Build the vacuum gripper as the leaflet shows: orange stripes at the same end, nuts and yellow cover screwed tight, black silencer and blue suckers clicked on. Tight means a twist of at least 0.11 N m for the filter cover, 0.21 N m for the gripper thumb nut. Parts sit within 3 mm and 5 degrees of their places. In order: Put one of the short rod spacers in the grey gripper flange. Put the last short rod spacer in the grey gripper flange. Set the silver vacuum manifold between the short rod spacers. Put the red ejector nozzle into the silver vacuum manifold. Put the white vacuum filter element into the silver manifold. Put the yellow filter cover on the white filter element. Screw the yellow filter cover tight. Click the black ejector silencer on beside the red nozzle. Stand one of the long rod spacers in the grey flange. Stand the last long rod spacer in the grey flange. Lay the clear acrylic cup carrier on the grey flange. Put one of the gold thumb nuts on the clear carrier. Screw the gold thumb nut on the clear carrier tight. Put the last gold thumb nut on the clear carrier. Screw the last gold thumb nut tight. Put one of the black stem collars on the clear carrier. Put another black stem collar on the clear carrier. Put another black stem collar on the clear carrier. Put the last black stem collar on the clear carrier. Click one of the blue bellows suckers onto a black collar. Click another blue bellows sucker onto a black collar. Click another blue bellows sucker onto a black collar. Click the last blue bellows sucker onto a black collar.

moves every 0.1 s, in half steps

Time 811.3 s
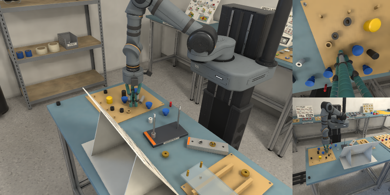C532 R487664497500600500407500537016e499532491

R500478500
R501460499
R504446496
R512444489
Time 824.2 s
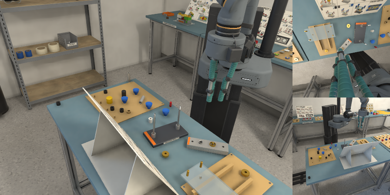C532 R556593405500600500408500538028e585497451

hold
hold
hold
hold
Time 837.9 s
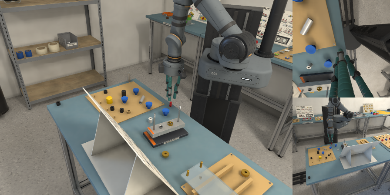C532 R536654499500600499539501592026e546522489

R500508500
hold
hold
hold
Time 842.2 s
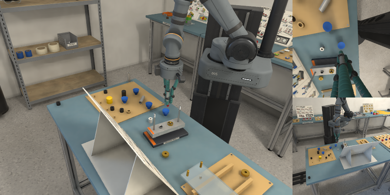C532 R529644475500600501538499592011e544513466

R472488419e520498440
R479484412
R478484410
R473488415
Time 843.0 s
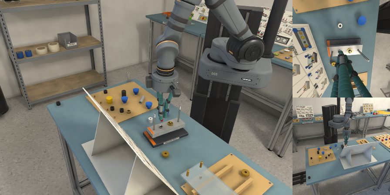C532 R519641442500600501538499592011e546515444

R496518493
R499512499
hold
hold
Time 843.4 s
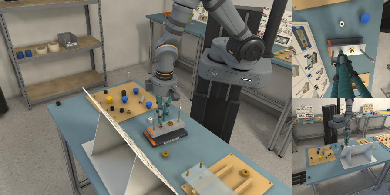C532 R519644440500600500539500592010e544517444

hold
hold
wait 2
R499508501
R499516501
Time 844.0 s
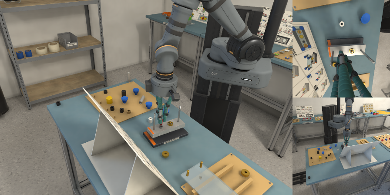C532 R519645440500600500539500592010e544517443

R500518500
R500520500
R500522500
R500524500
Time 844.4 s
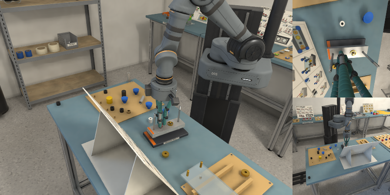C532 R519649440500600500538500592010e541520443

R500516500
hold
hold
R500500500500500500511
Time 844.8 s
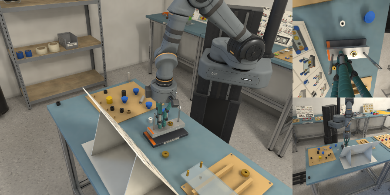C532 R519651440500600500538500592010e540522443

hold
hold
hold
hold
hold
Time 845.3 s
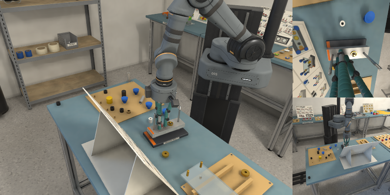C532 R519651440500600500538500592022e540522443

R500494500
R500484500
R500468500500502500500
R500446500500506500500
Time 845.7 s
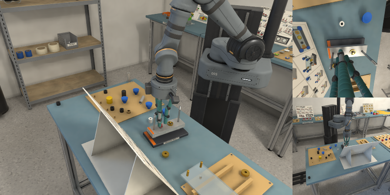C532 R519647440500600500539500592022e542519443

R500426500500508500512
R500412500500512500500
R500416503501512499500
R497432506500510497500
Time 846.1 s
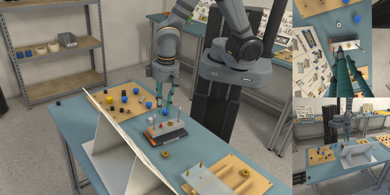C532 R519629440499600500546500589034e554508445

R493456513500508497500
R488482525500506500500
R484506541500506500500
R478526555501508499500
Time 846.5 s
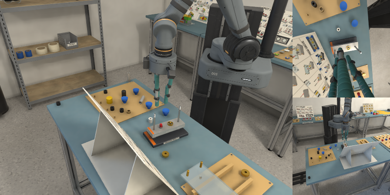C532 R516625447500600500552500586034e555506449

R472540566501512499500
R469544572500512500500
R473546567500512500500
R479546556500510500500
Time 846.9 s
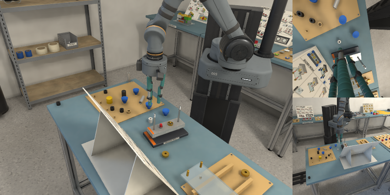C532 R510635462501600500559500581034e543511456

R485550536501508501500
R491556520
R496564510
R498568504
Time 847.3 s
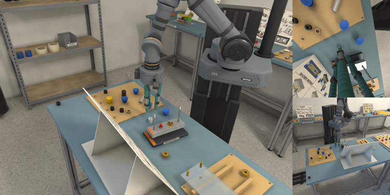C532 R508648466501600500561500579034e533519461

R500558500
R501540499
R501522499
hold
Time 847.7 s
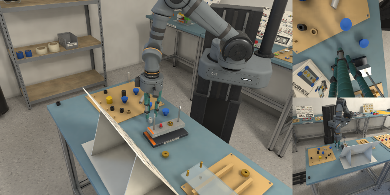C532 R509656466500600500561500579034e527526462

hold
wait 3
R500506500
R500514500
R500524500
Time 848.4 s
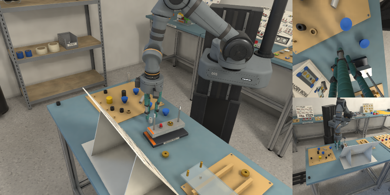C532 R509657466500600500561500579034e527528462

R501532499
R501528499
R500518500e500516503
R500508500
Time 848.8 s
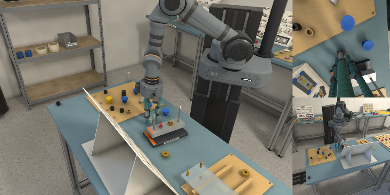C532 R509663466500600500561500579034e524532462

hold
hold
R500500500500500500477
hold
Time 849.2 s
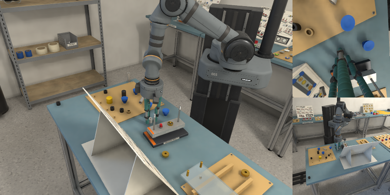C532 R509663466500600500561500579033e525533462

R500500500
hold
hold
hold
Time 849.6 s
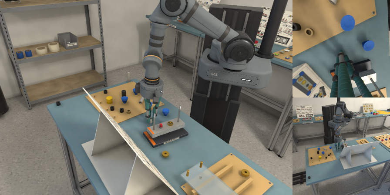C532 R509663466500600500561500579018e525533462

hold
hold
hold
hold
R500490500
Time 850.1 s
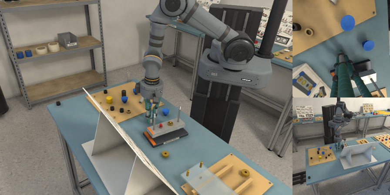C532 R509663466500600500561500579017e525533462

R500478500
R500460500
R501448499
R507446493
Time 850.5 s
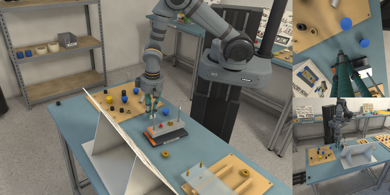C532 R509655466499600500561500579017e529526461

R513452488
R522460479
R532468470
R545472457
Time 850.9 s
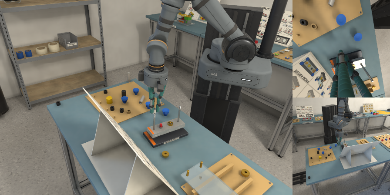C532 R513646461500600500561500579017e537518457

R555474447
R558474445
R553478449
R542492460499500499500
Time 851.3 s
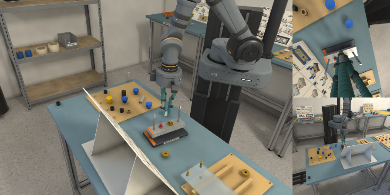C532 R524641451499600501561500579017e549513450

R529508472
R516518485
R504520493
R501512499
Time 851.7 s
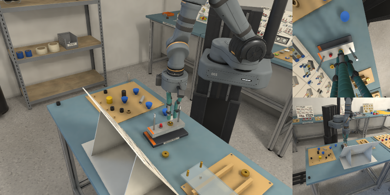C532 R529643446500600500561500579017e550514447

hold
R500500500
hold
hold
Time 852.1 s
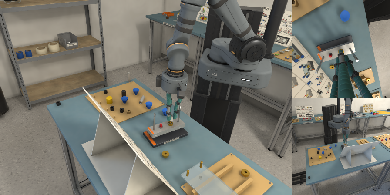C532 R529644446500600500561500579017e549514447

hold
hold
R500506500
R500514500
R500518500
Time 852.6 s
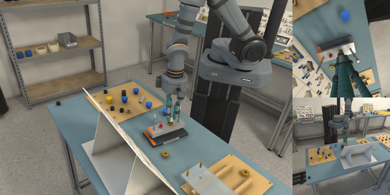C532 R529645446500600500561500579017e548516447

R500518500
R500520500
R500520500
R500512500
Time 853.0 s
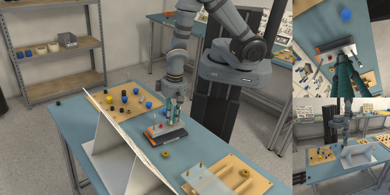C532 R529649446500600500561500579017e545519447

hold
hold
R500502500500500500511
hold
hold
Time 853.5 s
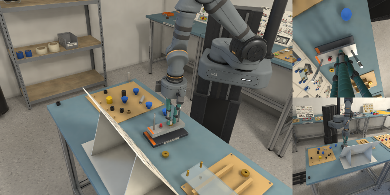C532 R529650446500600500561500579017e545519447

hold
hold
hold
hold
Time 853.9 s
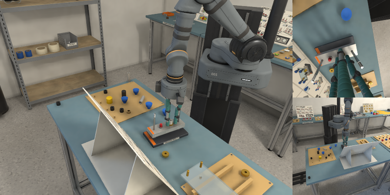C532 R529650446500600500561500579028e545519446

hold
R500498500
R500488500
R500476500
R500458500
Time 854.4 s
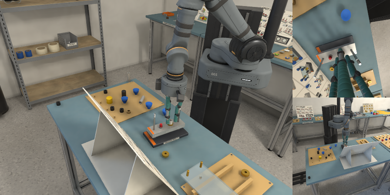C532 R529648446500600500561500579028e547517447

R500444500
R494444506
R486456511
R473472521
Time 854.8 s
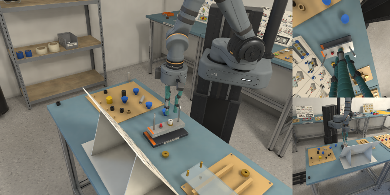C532 R527635447499600500561500579028e554509448

R461488529
R445500541
R431506552
R421510562
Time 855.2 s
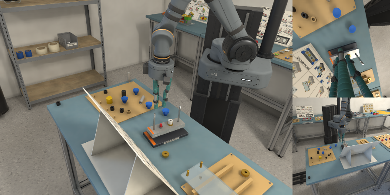C532 R515635457500600500561500579028e547511454

R417512566500500500519
R417512566
R417510566
R417510566
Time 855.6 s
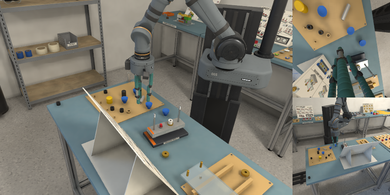C532 R496638472501600500561500579044e532516463

R417512566
R417512566
R415510565
R414510566
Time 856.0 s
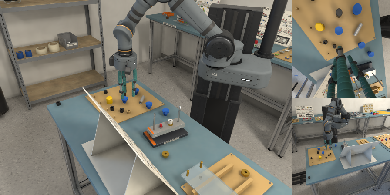C532 R480640485501600500561499579047e518523473

R417512566
R419512563
R424510559
R438512548
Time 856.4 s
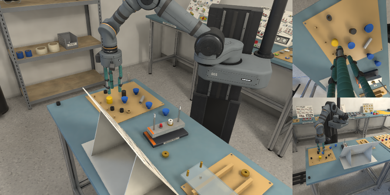C532 R463643499501600500561499579047e505532483

R453516537
R468528525
R480536514
R490534507
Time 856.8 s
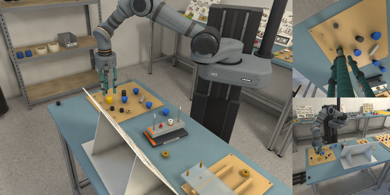C532 R455648505501600500561499579047e498539488

R496526501
R500514500
hold
hold
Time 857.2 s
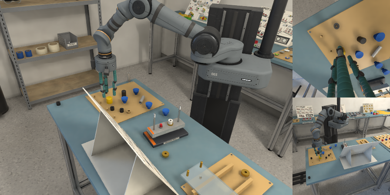C532 R455652505500600500561500579047e498541489

hold
hold
R503508500
R503518500
R503532500
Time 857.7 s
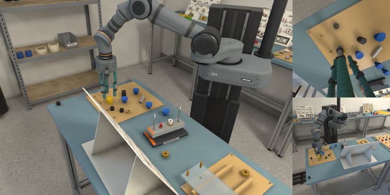C532 R455654505500600500561500579047e497542489

R503542500
R501536499
R500524500
hold
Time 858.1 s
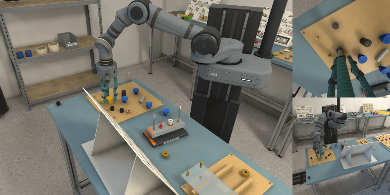C532 R455661505501600500561500579047e496547489

hold
R500500500
R500502500500500500480
hold
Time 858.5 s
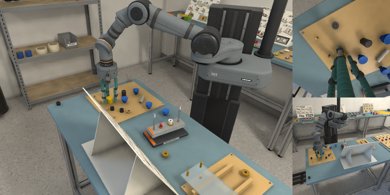C532 R455662505500600500561500579047e496548490

hold
hold
hold
hold
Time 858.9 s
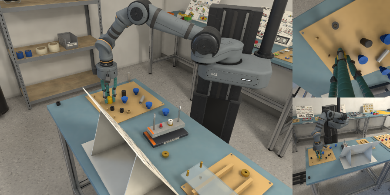C532 R455662505500600500561500579032e496548490

hold
hold
R500488500
R500476500
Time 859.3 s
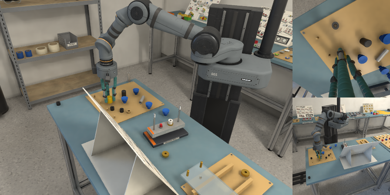C532 R455660505500600500561500579032e496547489

R501460499
R506452494500500500500
R514452489
R524462482
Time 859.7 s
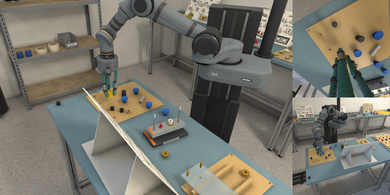C532 R457650504499600500561500579032e499540488

R537474470
R552482459e540470464
R566484448
R578482439
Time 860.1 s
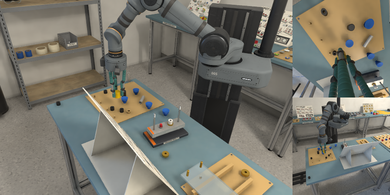C532 R470646494499600500561501579032e508532480

R583482434
R583482434
R583482434
R583482434
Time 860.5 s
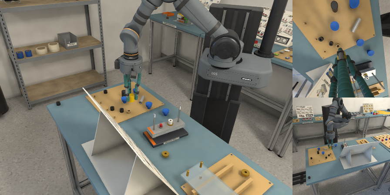C532 R488642479499600500561501579032e522523470

R583480434
R583480434
R583482434500498497500
R583484434
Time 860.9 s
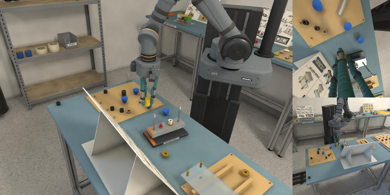C532 R506638465499600500561500580032e536515460

R583482434
R581482437
R570484443
R559490452
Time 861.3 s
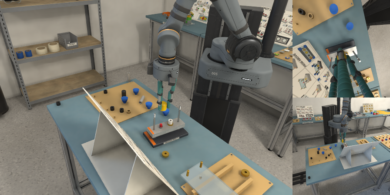C532 R521634453499600500561500580032e551509452

R547500463
R535514472
R522530482
R511542492
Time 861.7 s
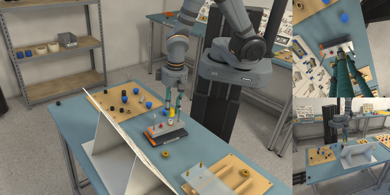C532 R529638446500600500560500580032e554510448

R504538496
R500528500
R500514500
hold
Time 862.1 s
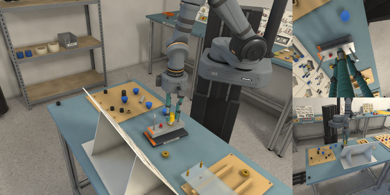C532 R529644446500600500561500580032e549514447

hold
hold
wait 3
R499506499
R499512499
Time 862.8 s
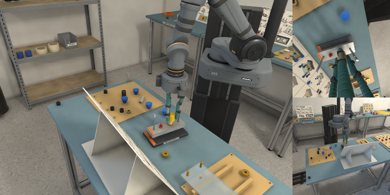C532 R529644446500600500561500580032e549514447

R499516499
R500516500
R500516500
R500516500
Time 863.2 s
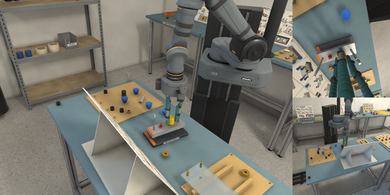C532 R529648445500600500560500580032e546517446

hold
hold
hold
R499502501500542500500
